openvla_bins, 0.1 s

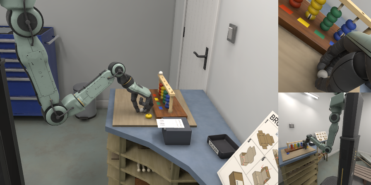R 11 87 1376, -1 92 40, 99 -5 12, 16, tips 20 39 149, 31 74 150, 8 73 151, -14 52 67. Base. Camera 1474, 4 -92 -39

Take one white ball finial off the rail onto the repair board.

128 128 128 128 128 128 37 128 128 128 128 128 128 128 128 128 128 128 128 128 128 128
